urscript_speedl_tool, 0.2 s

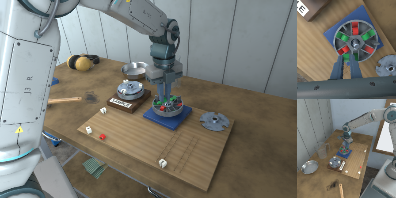R 31 398 576, -1 100 0, 91 1 41, 13. Camera 1371, -3 57 82, 100 6 0

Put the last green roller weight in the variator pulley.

speedl(in_tool([-0.034, 0.088, 0.042, -0.02, 0.01, 0.09]), a=5)
rq_move(234)
